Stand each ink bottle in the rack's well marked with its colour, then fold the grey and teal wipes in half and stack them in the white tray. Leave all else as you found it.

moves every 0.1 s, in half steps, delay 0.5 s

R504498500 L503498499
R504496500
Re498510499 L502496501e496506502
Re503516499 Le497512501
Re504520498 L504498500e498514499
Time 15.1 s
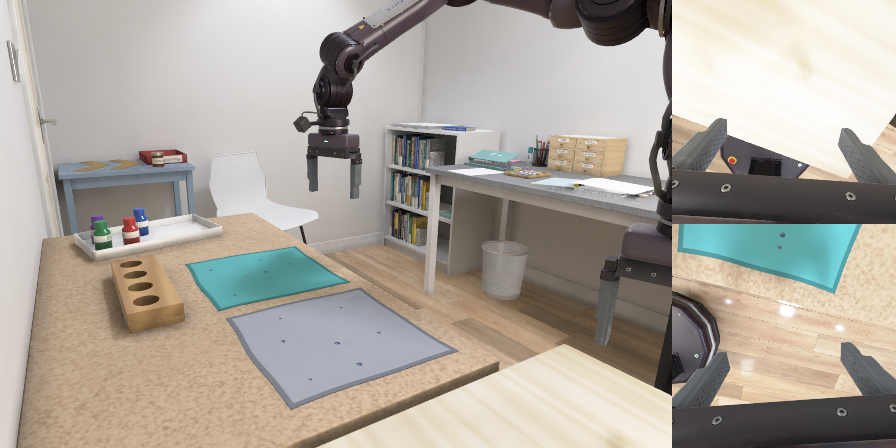C515 R500546493500600500425500566110e565435497 L585558347500600500425500566110e648471316

Re504520498 Le498514499
R503498499e501518498 L503498499e497514501
Re499514497 L503500499e496510502
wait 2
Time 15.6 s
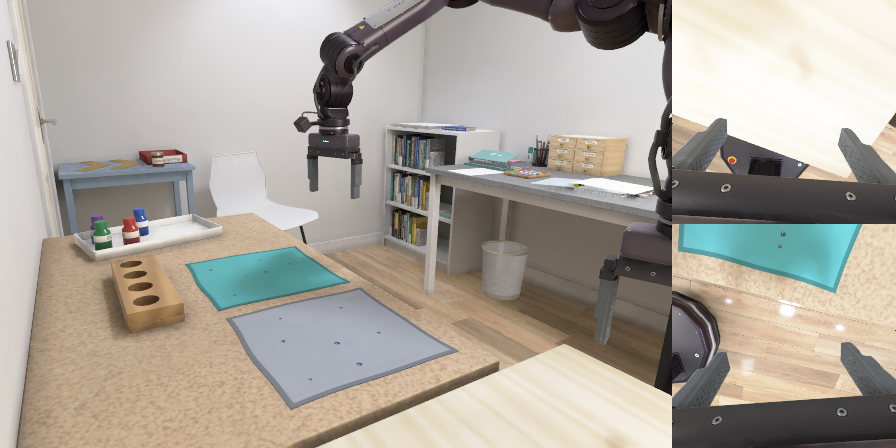C515 R501546494500600500425500566110e567437498 L585558347500600500425500566110e649473315

hold
hold
hold
L502498501 B499497501
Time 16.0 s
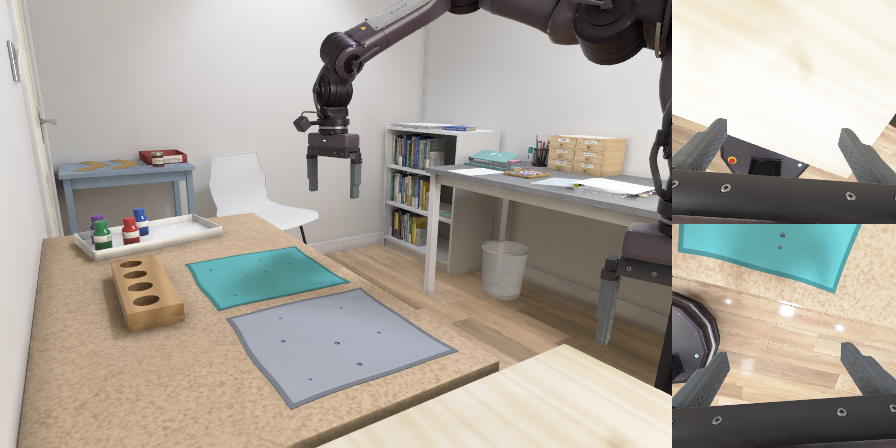C515 R500546493500600500425500566110e568439497 L585558347500600500425500566110e649475315

B498492502
B496487503
B494481504
B493476505
B492471506
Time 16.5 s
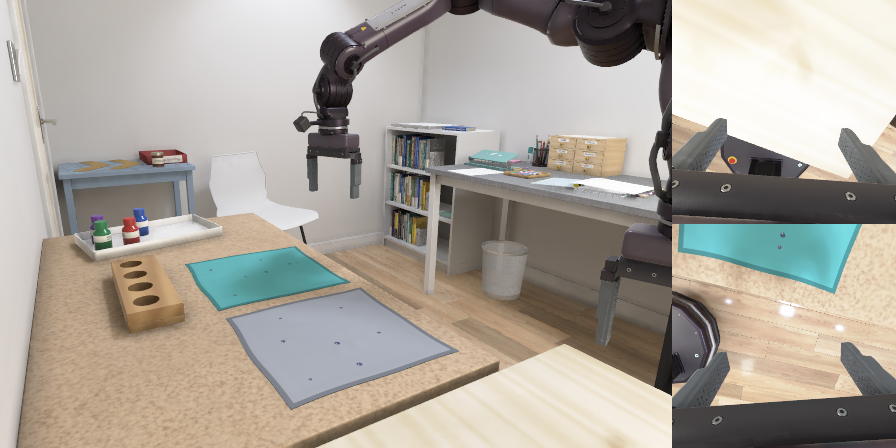C515 R500546493500600500425500566110e567439498 L585558347500600500425500566110e649475315

B491466507
B489462508
B488459509
B487455510
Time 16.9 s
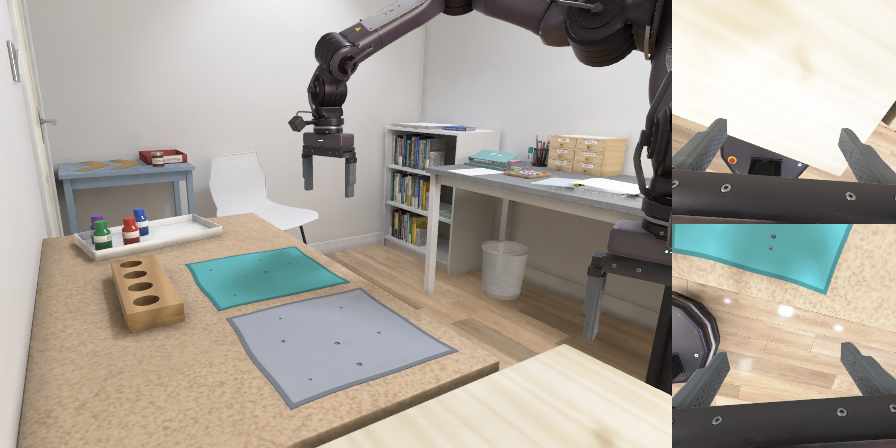C515 R496546498500600500424500565110e562439503 L582558352500600500424500565110e645475322

B487452511
B486449511
B485448512
B485446512
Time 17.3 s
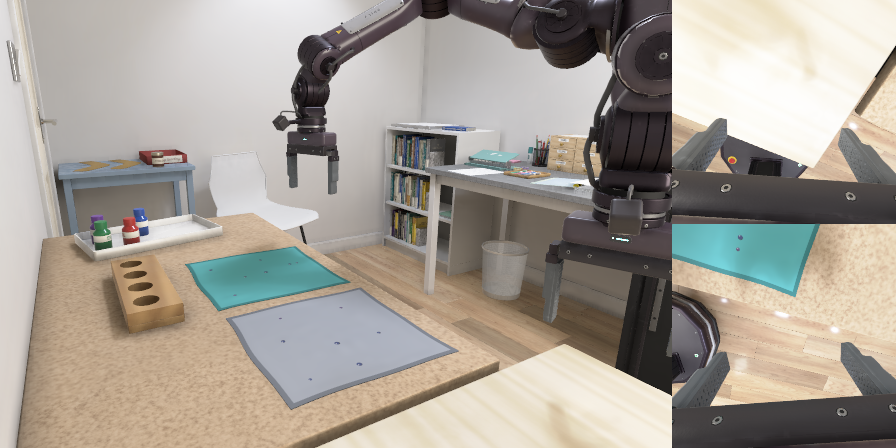C515 R485546507500600500423500564110e551439515 L575558364500600500423500564110e638475336

B485445512
B485445512
B485445512
R504498500 B485446512
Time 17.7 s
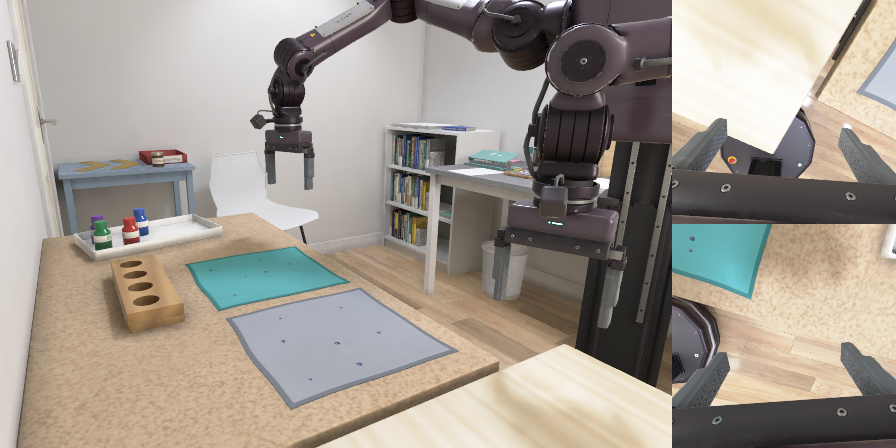C515 R470546520500600500421500561110e535439530 L564558380500600500421500561110e629475355

B485448512
B485449511
B486451510
B487454510
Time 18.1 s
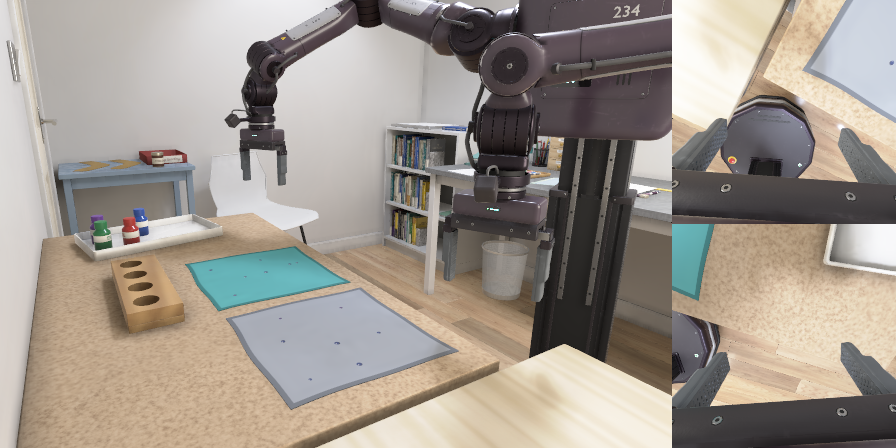C515 R452546534500600500419500558110e516439547 L552558397500600500419500558110e617475374

B488458510
B489462509
B490466507
B492470506
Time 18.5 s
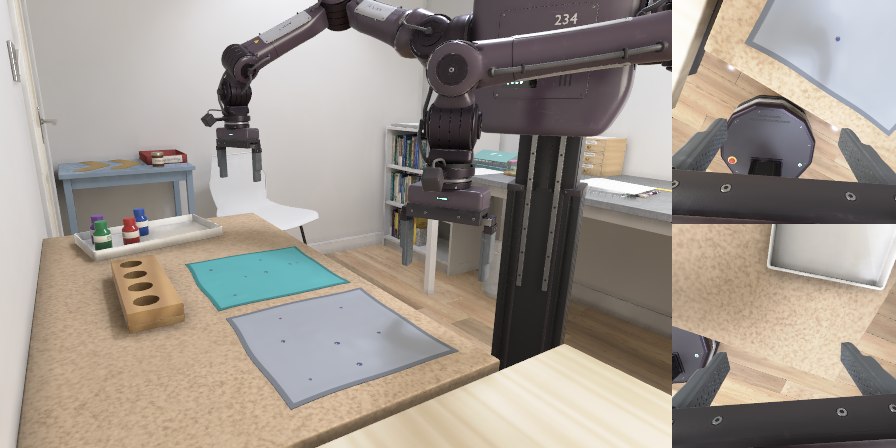C515 R435546546500600500417500555110e499439561 L539558414500600500417500555110e606475392

B493475506
B494480505
B496485503
B498491502
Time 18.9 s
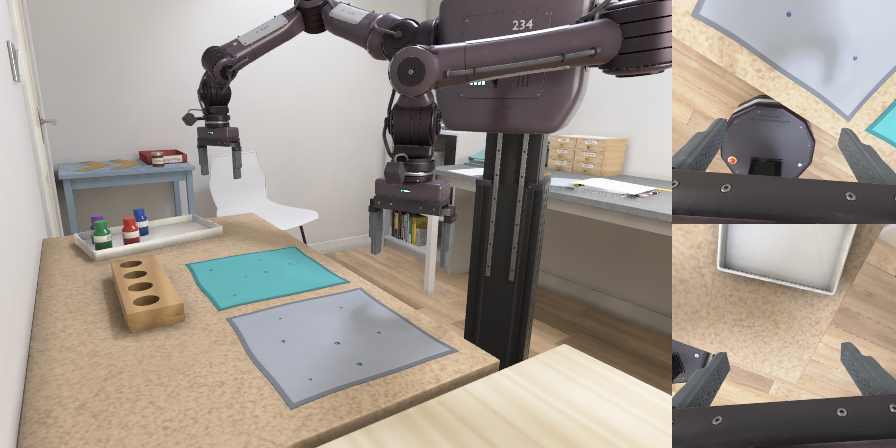C515 R421546556501600500415500553110e486439572 L529558426500600500415500553110e597475406

hold
hold
hold
hold
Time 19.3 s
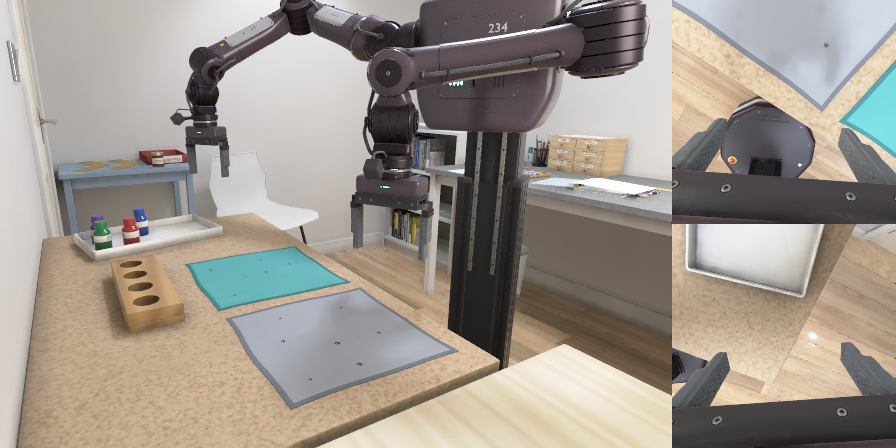C515 R414546560500600500414500551110e480439577 L524558432500600500414500551110e593475412

hold
R490500485495508504493
R482500464491516511483
R477498452489522515500
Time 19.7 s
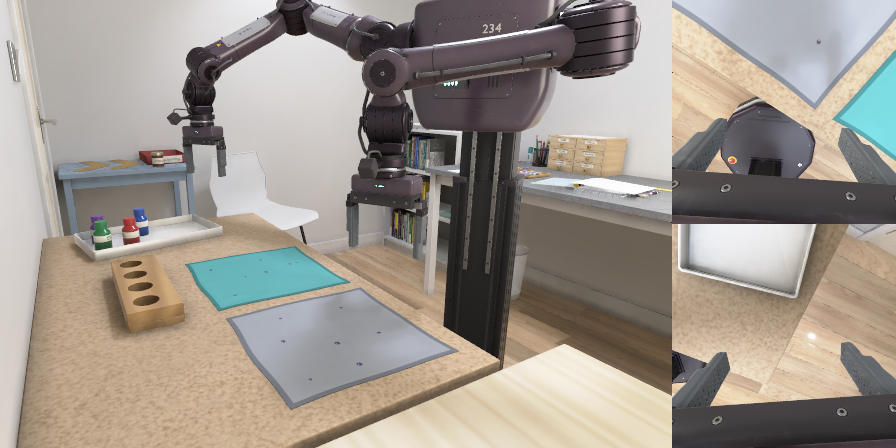C515 R412546561500600500414500551110e478439578 L523558434500600500414500551110e592475414

R474498448487526515473
R471498446486526517500
R471500446486526517481
R469500445486526517500
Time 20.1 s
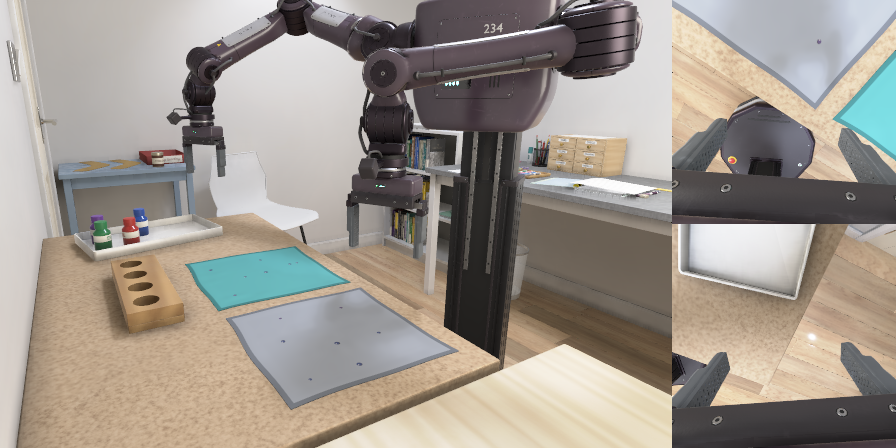C515 R410546559498600498416499555110e478440579 L522558434500600500414500551110e591475414

R469498445486524517490
R471498446486524517500
R472498449486526517490
R470498448486526517500
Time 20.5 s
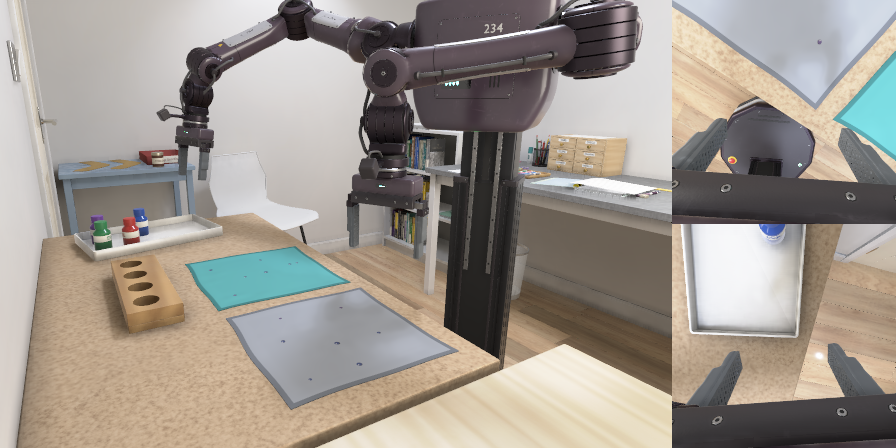C515 R404546547485598490429496570076e478444581 L523558434500600500414500551110e591475414

R470498448487524515493
R473498455489522515500
R480496463490518513500
R491496479493510508500
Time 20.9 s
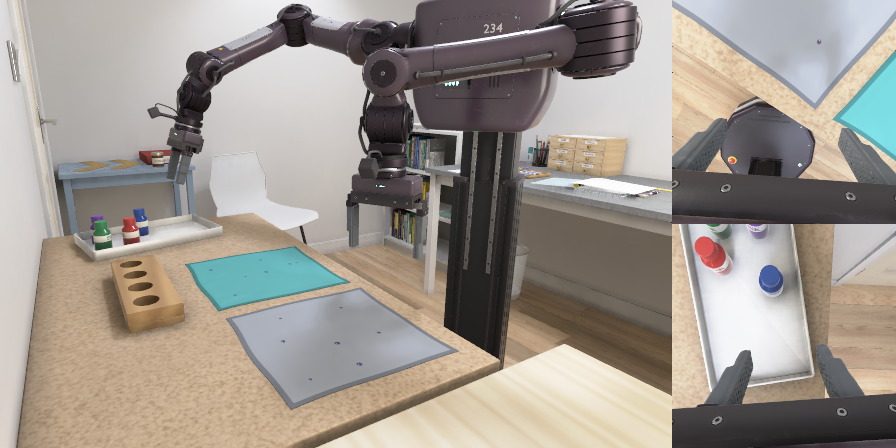C515 R396546535470594484444496583055e476448581 L523558434500600500414500551110e591475414

R499496495498504503500
hold
hold
hold
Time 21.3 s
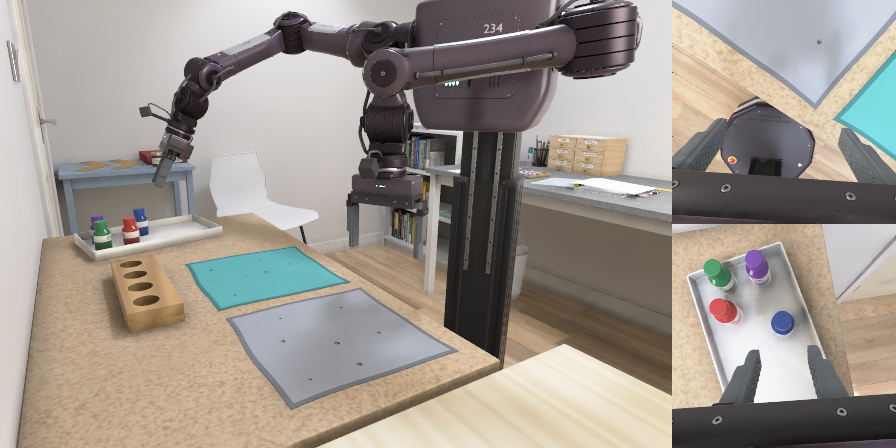C515 R389547524456588482461499592045e474453579 L523558434500600500414500551110e591475414

hold
R505498503
hold
hold
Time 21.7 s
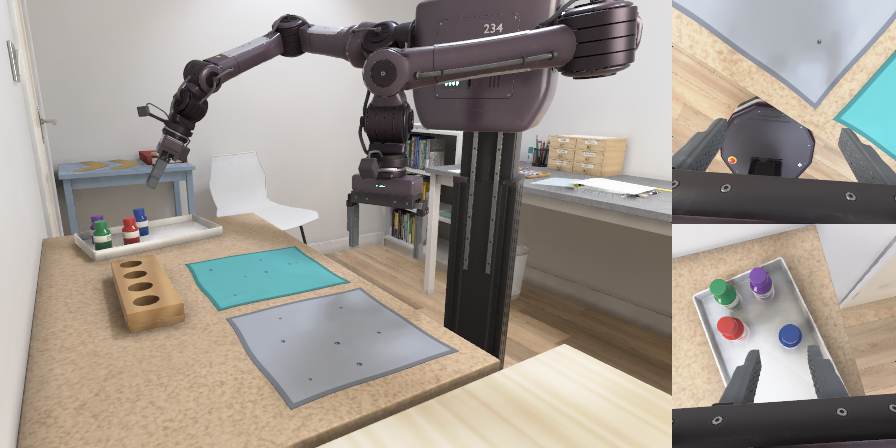C515 R388546522454587482464500593045e473453579 L523558434500600500414500551110e591475414

R503496502
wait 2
R488514497
R471534495
R463552492
R462560494
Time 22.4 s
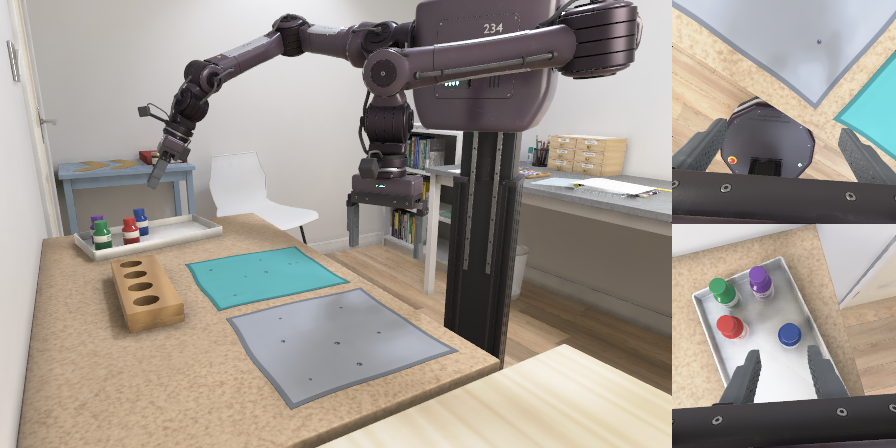C515 R389546523454587482464500593045e474453579 L523558434500600500414500551110e591475414

R477556496
R494542499 L504498500
R503520502
hold
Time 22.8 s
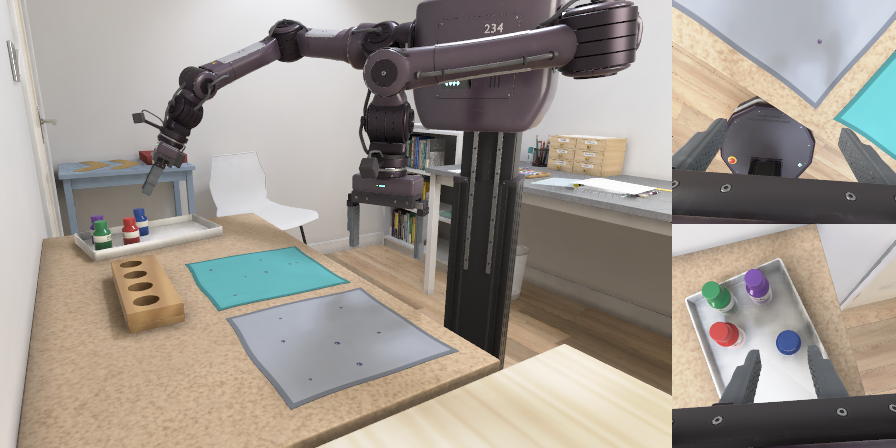C515 R383553522454587482464500593045e470460575 L523558434500600500414500551110e591475414

hold
R502498501500500500469
hold
hold
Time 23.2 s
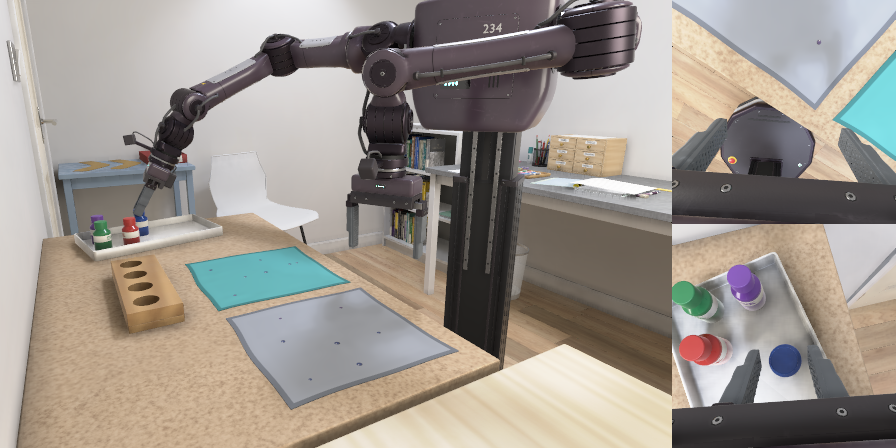C515 R379563521454587482464500593045e467466571 L523558434500600500414500551110e592475414

hold
hold
hold
hold
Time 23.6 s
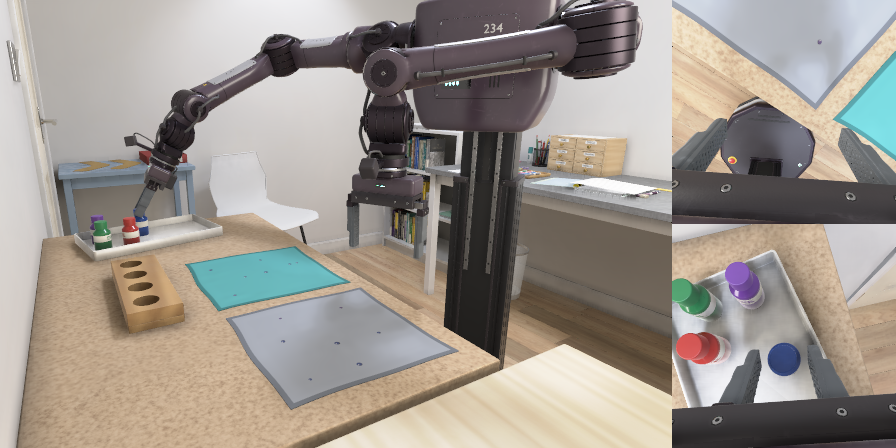C515 R379564521454587482464500593040e467467571 L523558434500600500414500551110e591475414

hold
hold
hold
R503494499
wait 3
R503470502
R504440500
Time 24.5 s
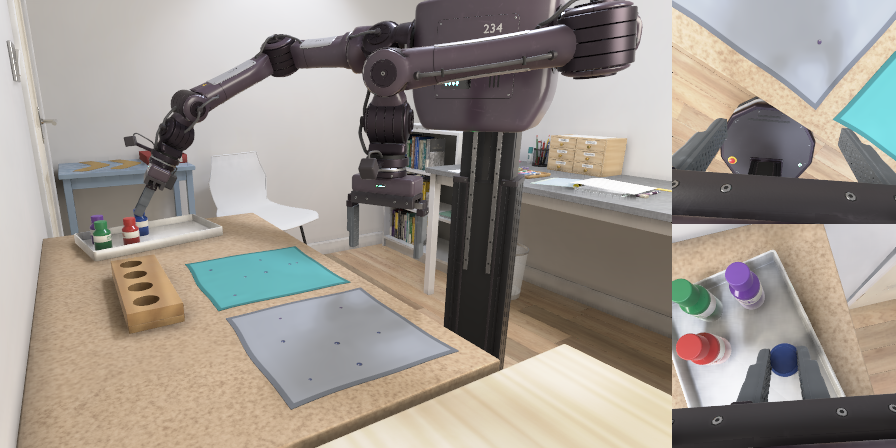C515 R379564521454587482464500593024e467467571 L523558434500600500414500551110e591475414

R507416492499498502500
R514408476499494502500
R525436445500486500500
R536472414501478498500
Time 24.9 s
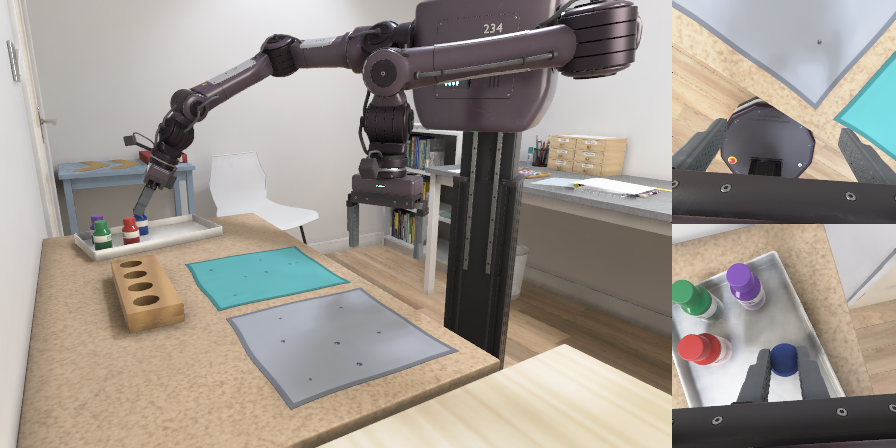C515 R379561521454587482464500593025e467465572 L522558434500600500414500551110e592475414

R538494397500474500500
R542500395500474500500
R543502398500474500500
R543500398499474502500
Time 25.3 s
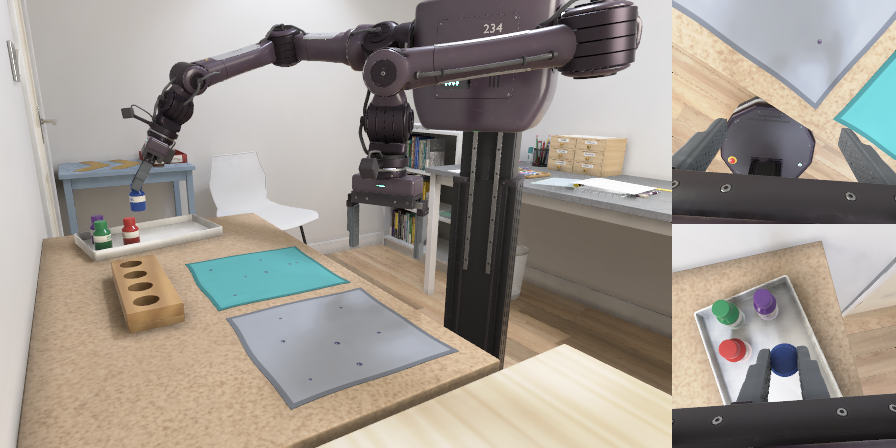C515 R382544515455587479458500591025e469460574 L523558434500600500414500551110e591475414

R545500399497474501500
R545502399498474499500
R542502399500474500500
R543502398500474500500
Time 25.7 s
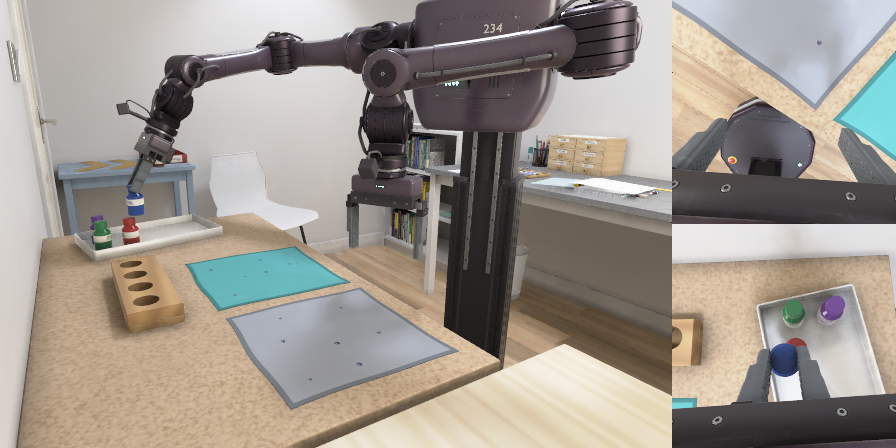C515 R390545491460587471441500581024e466468568 L522558434500600500414500551110e591475414

R543500398499474502500
R545502399499474502500e491526423
R543504402500474500500
R540508410500476500500
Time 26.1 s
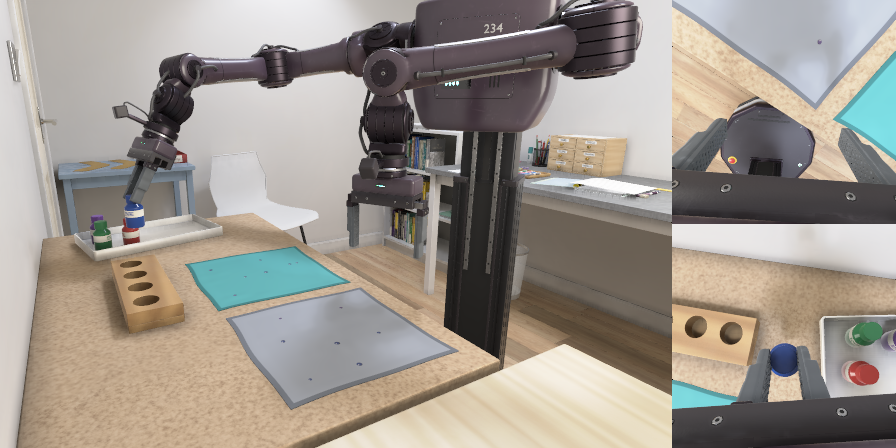C515 R399546469467587463426500567024e462478557 L523558434500600500414500551110e591475414

R531526435500484500500
R517538466499492502500
R509526489499496502500
hold
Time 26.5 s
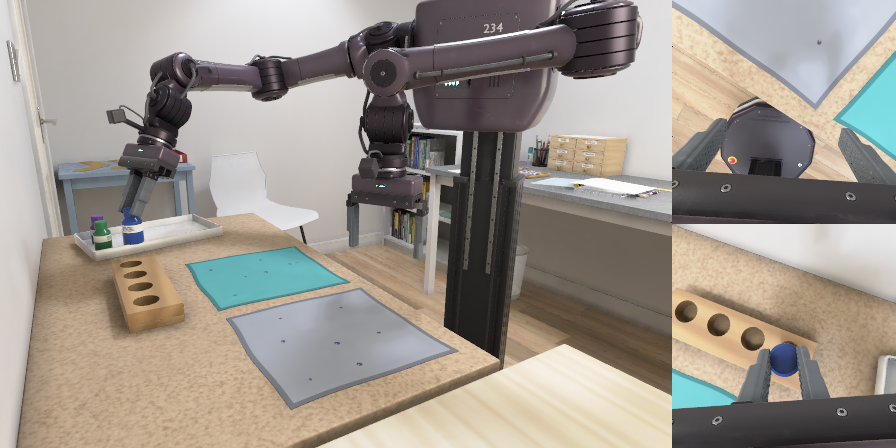C515 R408547446475587457414500551024e460484542 L523558434500600500414500551110e591475414

hold
hold
R503510499
R500522500
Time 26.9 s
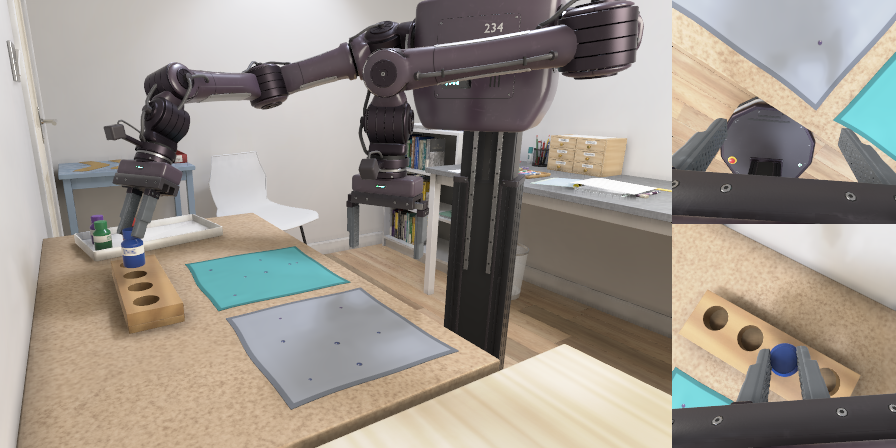C515 R412553436478587455410500543024e461488534 L523558433500600500414500551110e591475414

R502524501
R502522501
R503520502
R503518502
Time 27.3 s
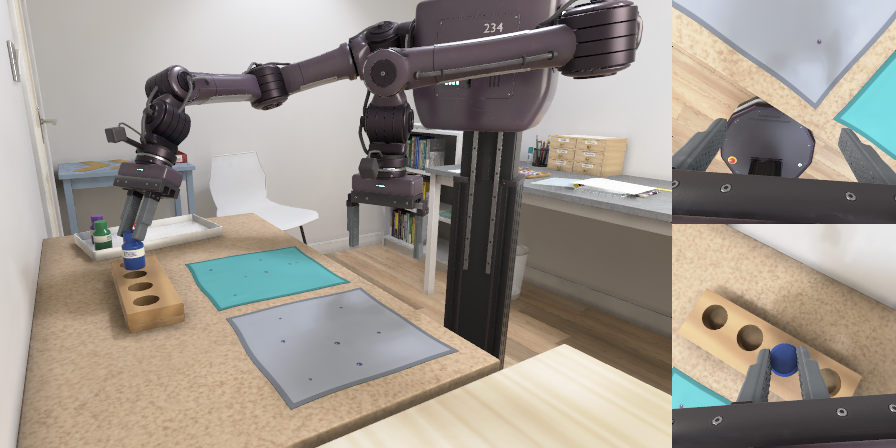C515 R412554436478587455410500543024e461488533 L523558434500600500414500551110e591475414

R503512502
hold
hold
R503500502500500500521
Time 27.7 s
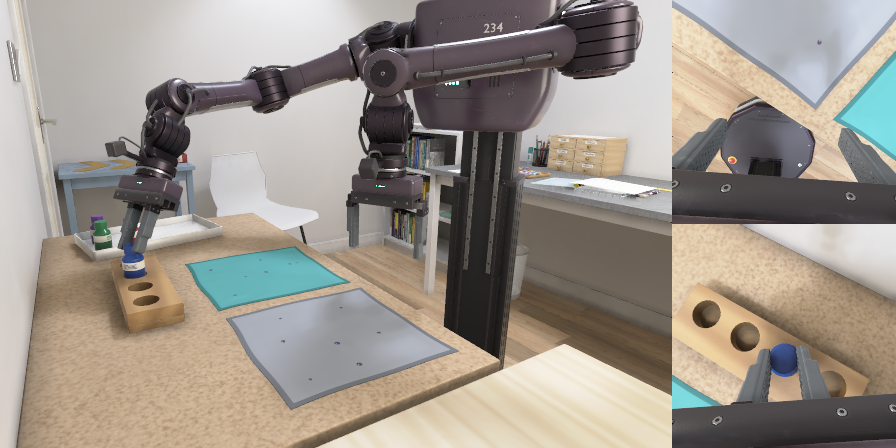C515 R412560436478587455410500543024e462490533 L523558434500600500414500551110e591475414

hold
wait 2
R503496499
hold
R503484502
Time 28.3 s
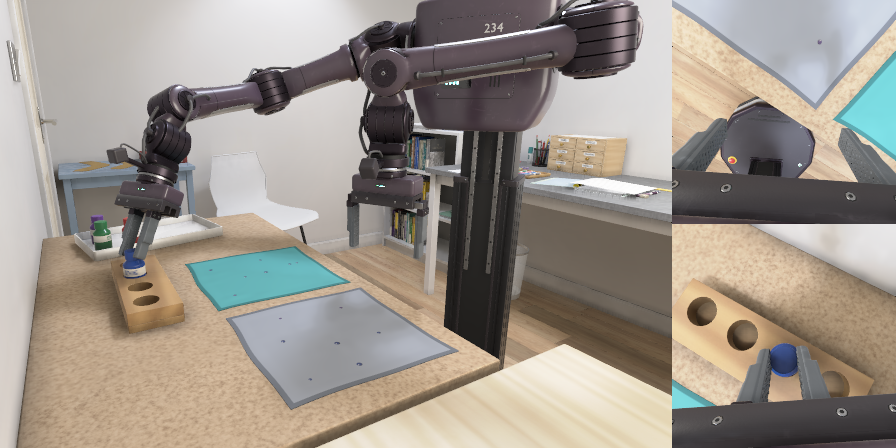C515 R412562436478587455410500543024e462491533 L523558434500600500414500551110e591475414

R503464502
R497448512500504500500
R491440536500510500500
R481450561500520500500
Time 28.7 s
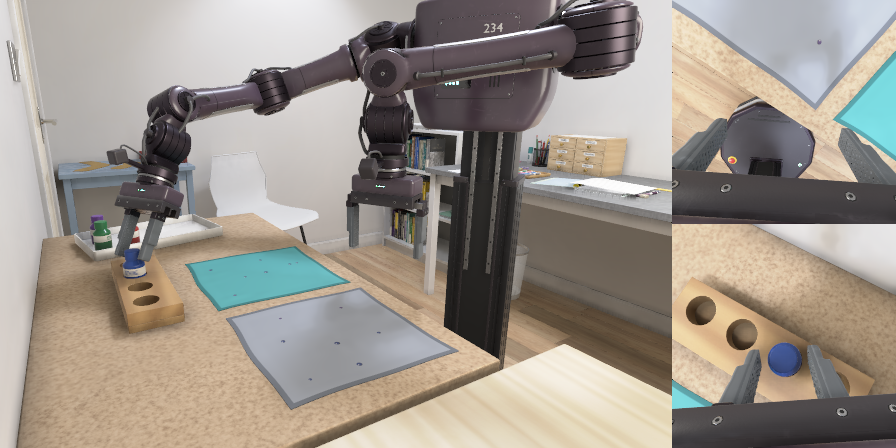C515 R412562436478587455410500543045e462491533 L523558434500600500414500551110e591475414

R475476580500526500500
R470494591500530500500
R467498594500530500500
R469498593500530500500
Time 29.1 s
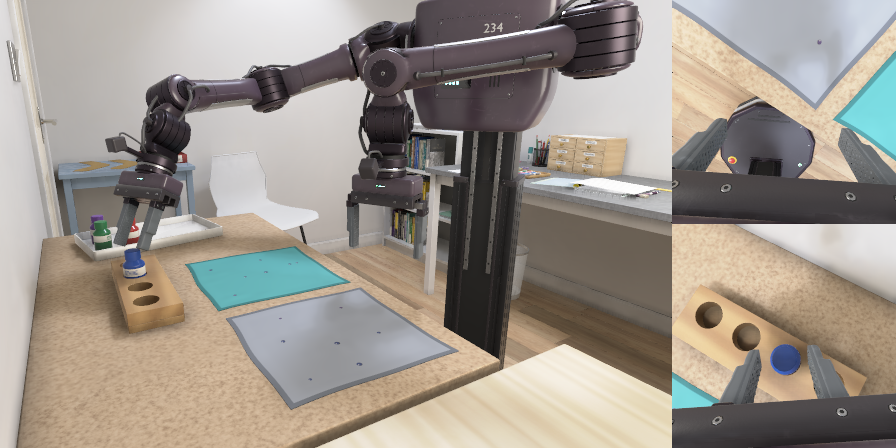C515 R411556437478587455410500544045e461489534 L523558434500600500414500551110e591475414

R470496591500530500500
R472498592500530500500
R469498593500532500500
R469498593500532500500
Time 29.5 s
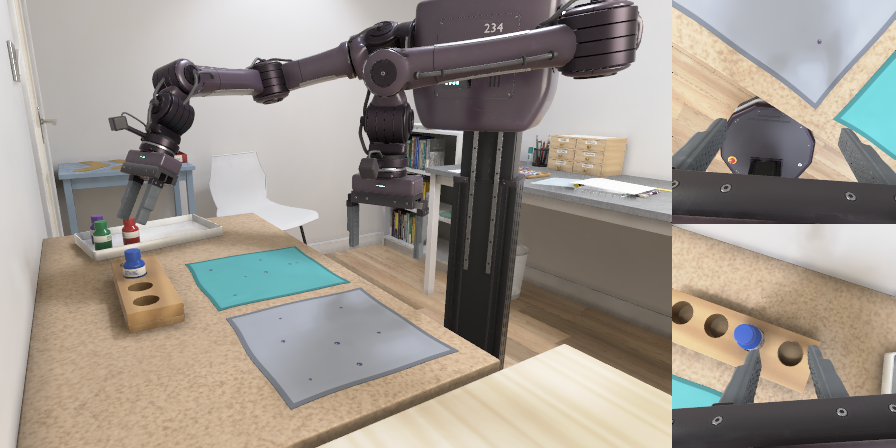C515 R406549453470587460420500560045e461484547 L523558434500600500414500551110e591475414

R471496594500530500500
R474498589500528500500
R477498577500524500500
R486498552500516500500
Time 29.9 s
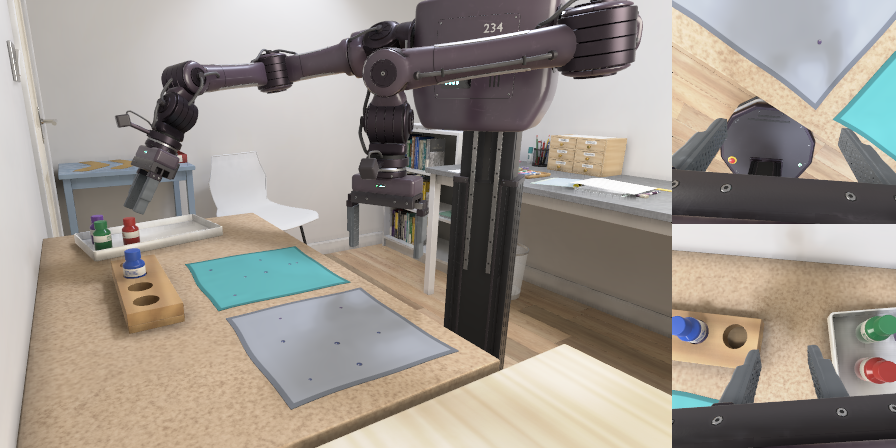C515 R397550476461587469439500579045e464475562 L523558434500600500414500551110e591475414

R496496523502508501500
hold
hold
hold
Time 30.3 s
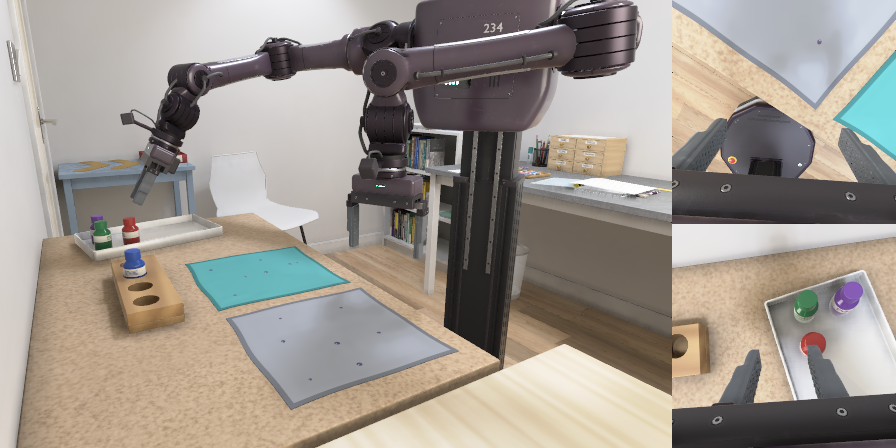C515 R391550496455587479458501591045e466467569 L523558434500600500414500551110e591475414

R490512497
R479528492
R475542490
R479546492
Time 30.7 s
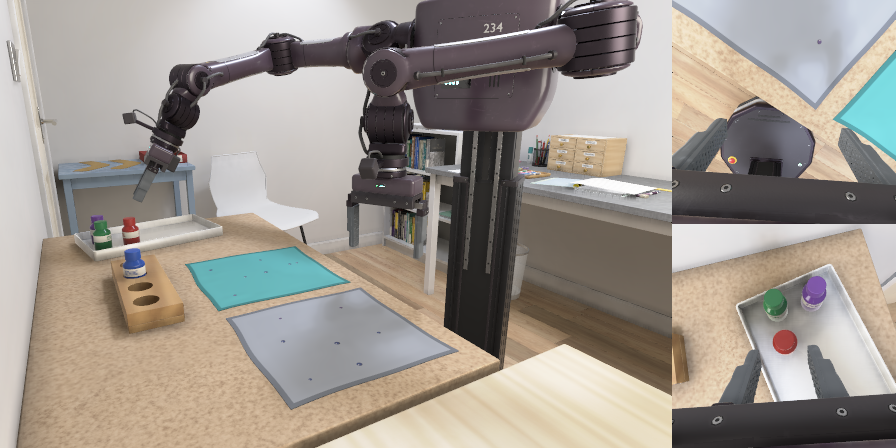C515 R389549501454587482464500593045e466466570 L523558434500600500414500551110e591475414

R490544497
R500534500
R502516501
R503504502
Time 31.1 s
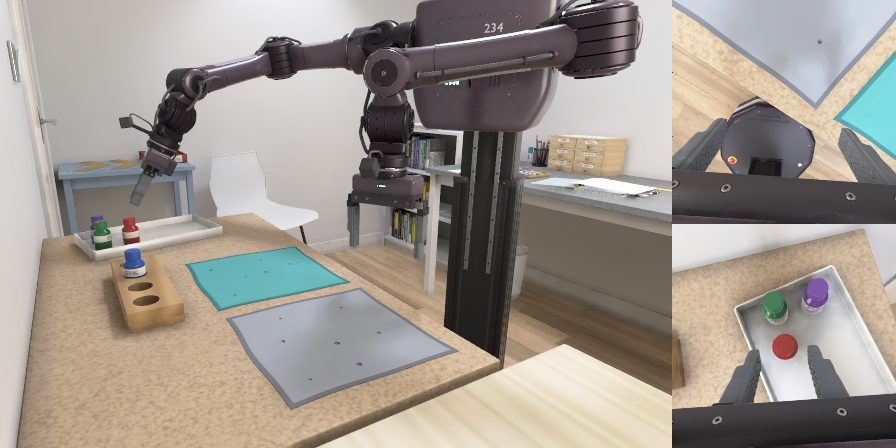C515 R386554500454587482464500593045e465472566 L523558434500600500414500551110e591475414

hold
R504498500500500500469
hold
hold
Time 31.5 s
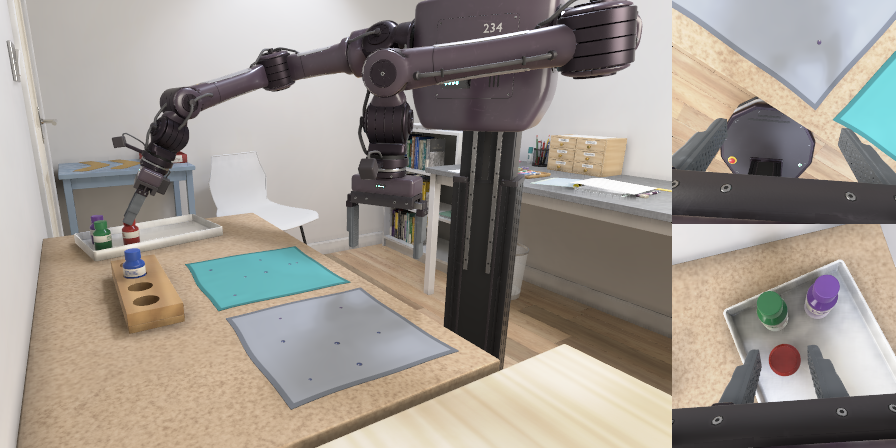C515 R383563499454587482463500593045e464477563 L523558434500600500414500551110e591475414

hold
hold
hold
hold
hold
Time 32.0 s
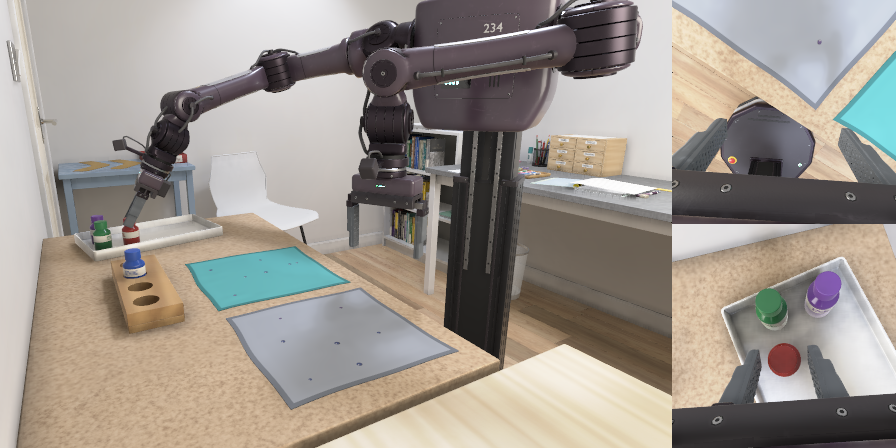C515 R383564499454587482463500593045e464477563 L523558434500600500414500551110e591475414

hold
hold
R502472501
R502442501
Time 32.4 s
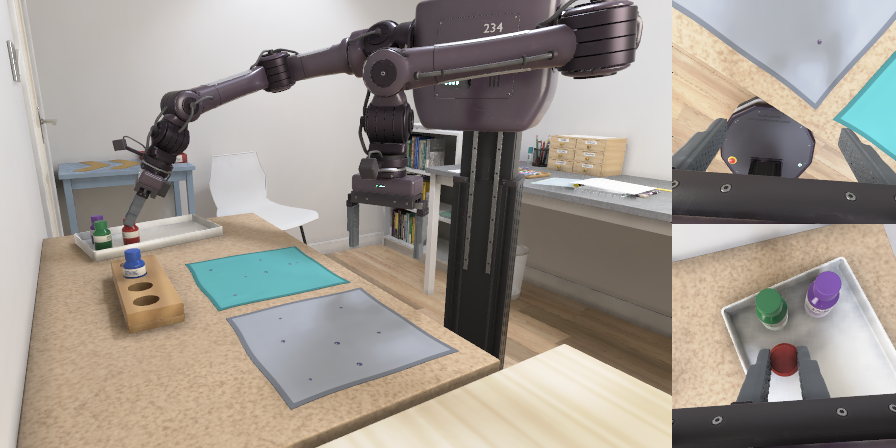C515 R383564499454587482463500593024e464477563 L523558434500600500414500551110e591475414

R505416499500498500500
R510406490500496500500
R522424462500490500500
R537454431500484500500
R544478412500480500500e488522465
R547492407500478500500
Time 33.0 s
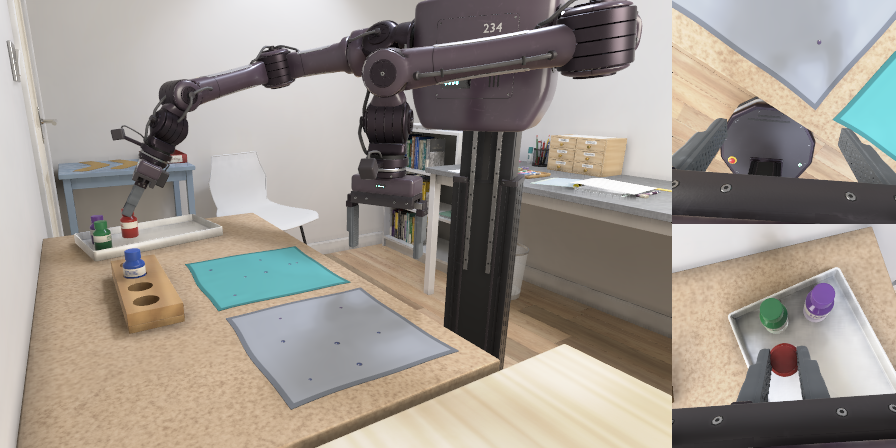C515 R383553498454587482463500593024e465473565 L523558434500600500414500551110e591475414

R548496405499478502500
R551498407499478502500
R551496407498476499500
R549496406498476499500
